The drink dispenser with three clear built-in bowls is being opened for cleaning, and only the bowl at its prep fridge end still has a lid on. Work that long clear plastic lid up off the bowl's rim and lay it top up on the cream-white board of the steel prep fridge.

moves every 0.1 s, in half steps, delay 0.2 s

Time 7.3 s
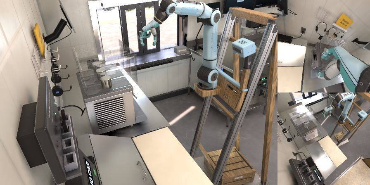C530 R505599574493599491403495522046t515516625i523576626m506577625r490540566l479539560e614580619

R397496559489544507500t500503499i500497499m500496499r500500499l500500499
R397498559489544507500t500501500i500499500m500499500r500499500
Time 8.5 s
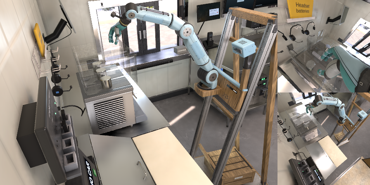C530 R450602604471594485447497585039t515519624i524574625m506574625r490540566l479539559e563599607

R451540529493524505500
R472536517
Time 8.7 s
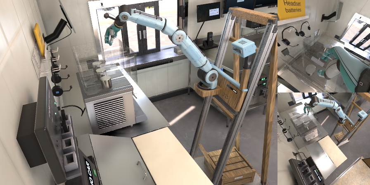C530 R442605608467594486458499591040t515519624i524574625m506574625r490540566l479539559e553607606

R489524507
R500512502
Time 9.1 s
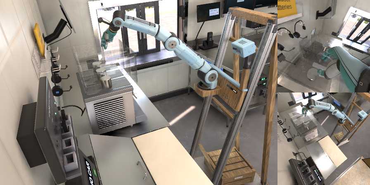C530 R437611611465593487465500594040t515519624i524574625m506574625r490540566l479539559e550610607

hold
hold
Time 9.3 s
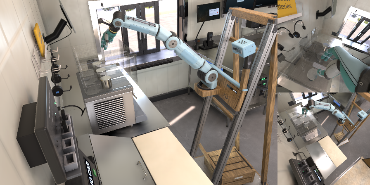C530 R437611611465593487465500594040t515519624i524574625m506574625r490540566l479539559e551609607

hold
hold
R506494499
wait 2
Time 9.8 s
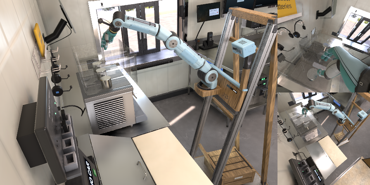C530 R437611611465593487465500594040t515519624i524574625m506574625r490540566l479539559e551609607

hold
hold
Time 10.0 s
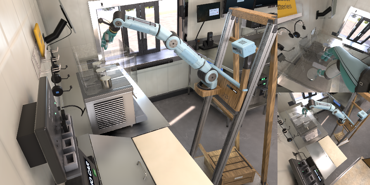C530 R437611611465593487465500594040t515519624i524574625m506574625r490540566l479539559e551609607

R502506500t500503500i500497500m500497500
R502514500t500505500i500496500m500495500
R502524500500502500500
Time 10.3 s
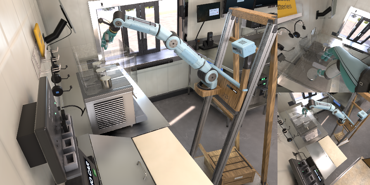C530 R437611611465593487465500594039t515520624i523573625m506573625r490540566l479539559e551609607

R502526500t500504500i500496500m500495500
R502530500t500504500i500496500m500495500
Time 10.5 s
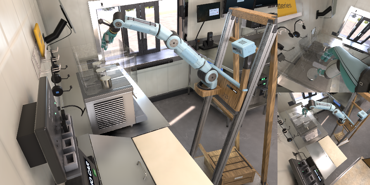C530 R437613611465593487465500594032t515523624i523570625m506570625r490540566l479539559e553607606

R502530500i500496500m500495500
R502526502t500504500i500496500m500495500
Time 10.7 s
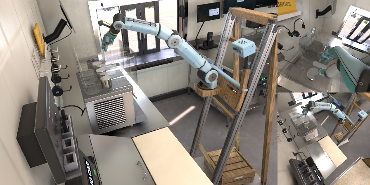C530 R437616611465593487466500594027t515525624i523568625m506567625r490540566l479539559e554606606

R502520502500502500500t500504500i500496500m500495500
R502514500t499504500i500496500m500495500
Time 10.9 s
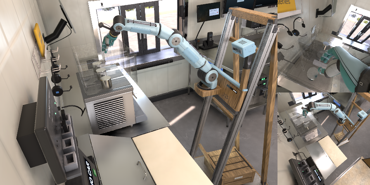C530 R437619611465593487466500594023t516527624i523566625m506564625r490540566l479539559e556605606

Rt499504500i500496500m500495500
R504500498t500504500i500496500m501500500
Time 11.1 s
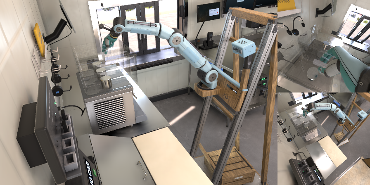C530 R436620612465593487467500594017t515530624i524563625m506561625r490540566l479539559e556604606

Rt500499500i500496500m500501500
Ri500496500
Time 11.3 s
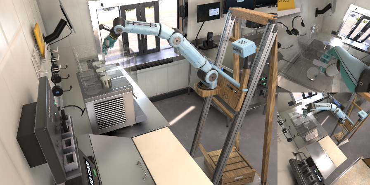C530 R437620611465593487467500594015t515531625i524561625m506559625r490540566l479539559e556604606

Rt500505499i500499500m500498500
Rt501516496i499495498m500494498r500500498l500500499
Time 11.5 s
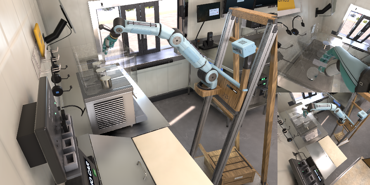C530 R437620611465593487467500594015t515530625i524559626m506560625r490540566l479539559e556604606

Rt502525492i498491496m500490496r500500497l501500497
Rt503526490i498488495m499489494
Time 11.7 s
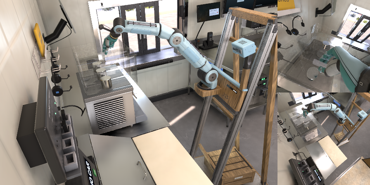C530 R437620611465593487467500594014t515531624i524559626m506559625r490540566l479539559e556604606

Ri498487495m499488494r500500497
Rr500500497l500500498
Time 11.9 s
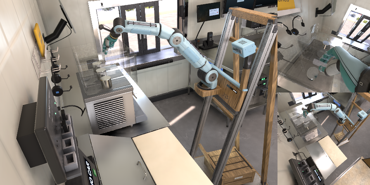C530 R437620611465593487467500594011t515533624i523559625m507559625r490540564l479539557e556604606

Rl500500498
Rt501518494i498491497m499491497r500500497l500500498
R502496500t501517494l500501498
R502490500r500501497l500501498
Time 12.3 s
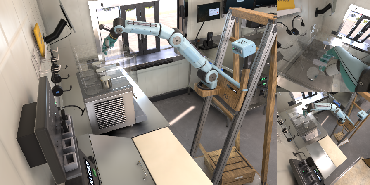C530 R437621611465593487467500594011t515533624i524559625m507559624r490540561l479539555e556604606

R502484500l500501498
R504476500
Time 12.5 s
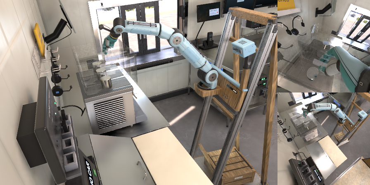C530 R437620611465593487467500594011t515533624i523559625m506559625r490540559l479540554e556604606

R504472500t502520493i499490496m499490495r500501498l500501499
R504470500t503523492i498489496m499488494l500501499
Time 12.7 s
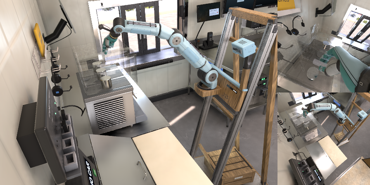C530 R436619611465593487467500594011t515533624i523559625m506559625r490541558l478540552e555605606

R504468500t503525490i498488495m499487493
R504468500r499501499
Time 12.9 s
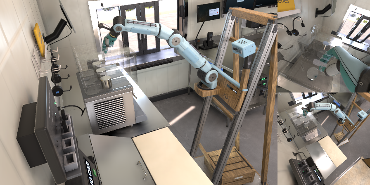C530 R437617611465593487467500594011t515533624i524559625m506559625r490541557l478541552e554606606

R504468500m500488494
R502474500r499501499
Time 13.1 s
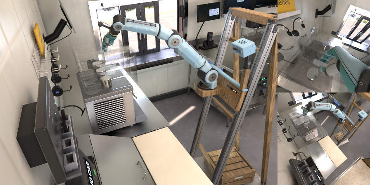C530 R437615611465593487467500594011t515533624i523559625m505558625r490542556l478542551e552608606

R504476500
hold
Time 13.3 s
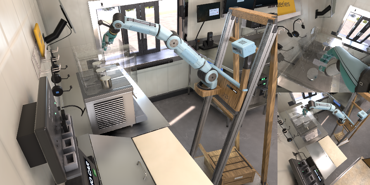C530 R437612611465593487467500594010t515533624i523558625m506558625r490542556l478542551e550610606

hold
hold
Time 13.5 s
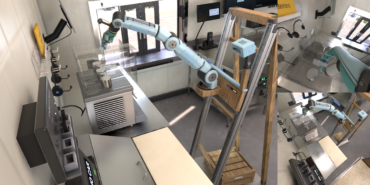C530 R436611611465593487467500594010t515533624i523558625m506558625r489543556l478542551e548611606

hold
R511496491
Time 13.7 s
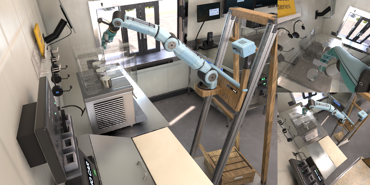C530 R437611611465593487467500594010t515533624i523558625m506558625r489543556l478542551e548611606

R521494478
R536492462500498500500
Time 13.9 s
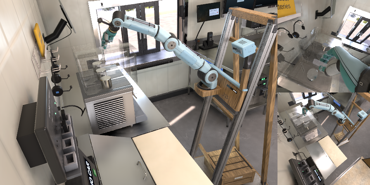C530 R437611611465593487467500594010t515533624i523558625m506558625r489543556l478542551e549611606

R550492447500494500500
R564492431500490500500
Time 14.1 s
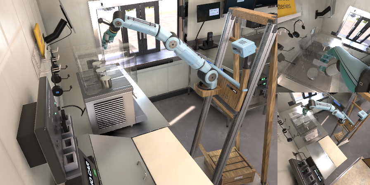C530 R439610608465593487467500594010t515533624i523558625m506558625r489543556l478542551e552608605

R578492416500486500500
R585492403500482500500
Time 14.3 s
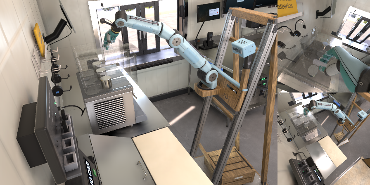C530 R443610603465593486464500593010t515533624i523559625m506558625r489543556l478542551e559603603

R590492399500480500500
R592494396500476500500
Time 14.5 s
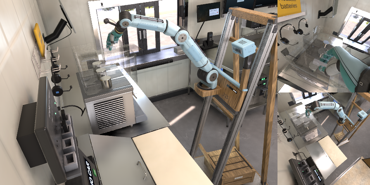C530 R450610595466593485460500592010t515533624i523559625m506558625r489543556l478542551e568597601

R592494398500476500500
R592496398500474500500
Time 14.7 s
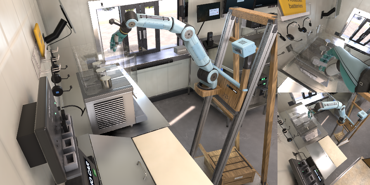C530 R458610586467593483454500589010t515533624i523559625m506558625r489543556l478542551e576593601

R592496398500472500500
R592500396500470500500
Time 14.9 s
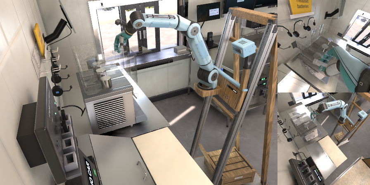C530 R466609577468593480447500585010t515533624i523558625m506558625r489543556l478542551e584589601

R592502398500468500500
R590506397500468500500
